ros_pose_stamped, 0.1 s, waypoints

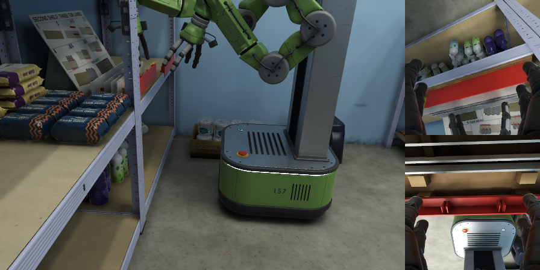R 554 74 589, -14 0 -99, 2 -100 0, 126, tips 18 -74 147, 18 74 147, -18 74 146, -18 -74 147. L 388 123 591, 41 -10 -91, 40 91 8, 126, tips 18 74 147, 18 -74 147, -18 -74 147, -18 74 147. Base. Camera 229 1294 817, 6 -92 -39, -100 -8 3
right_pose: {position: {x: 0.5539, y: 0.0745, z: 0.5886}, orientation: {x: -0.998, y: -0.008, z: 0.069, w: 0.000}}
right_gripper: {position: 0.1261}
right_thumb: {thumb_x: 0.0185, thumb_y: -0.0737, thumb_z: 0.1468}
right_index: {index_x: 0.0184, index_y: 0.0741, index_z: 0.1466}
right_middle: {middle_x: -0.0184, middle_y: 0.0738, middle_z: 0.1465}
right_ring: {ring_x: -0.0184, ring_y: -0.0740, ring_z: 0.1470}
left_pose: {position: {x: 0.3884, y: 0.1234, z: 0.5911}, orientation: {x: 0.209, y: 0.954, z: -0.003, w: 0.214}}
left_gripper: {position: 0.1261}
left_thumb: {thumb_x: 0.0184, thumb_y: 0.0740, thumb_z: 0.1465}
left_index: {index_x: 0.0184, index_y: -0.0741, index_z: 0.1467}
left_middle: {middle_x: -0.0184, middle_y: -0.0740, middle_z: 0.1469}
left_ring: {ring_x: -0.0184, ring_y: 0.0735, ring_z: 0.1471}
base: {forward: 0.0000, left: 0.0000, turn_left: 0.000}

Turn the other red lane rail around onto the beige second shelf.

right_pose: {position: {x: 0.5514, y: 0.0723, z: 0.5514}, orientation: {x: -0.998, y: -0.005, z: 0.069, w: 0.001}}
right_thumb: {thumb_x: 0.0185, thumb_y: -0.0741, thumb_z: 0.1469}
right_index: {index_x: 0.0184, index_y: 0.0741, index_z: 0.1467}
right_middle: {middle_x: -0.0184, middle_y: 0.0740, middle_z: 0.1462}
right_ring: {ring_x: -0.0184, ring_y: -0.0739, ring_z: 0.1470}
left_pose: {position: {x: 0.3888, y: 0.1227, z: 0.5906}, orientation: {x: 0.209, y: 0.954, z: -0.003, w: 0.214}}
left_index: {index_x: 0.0184, index_y: -0.0738, index_z: 0.1468}
left_middle: {middle_x: -0.0184, middle_y: -0.0734, middle_z: 0.1469}
left_ring: {ring_x: -0.0184, ring_y: 0.0744, ring_z: 0.1472}
base: {forward: 0.0005, left: 0.0005, turn_left: -0.001}
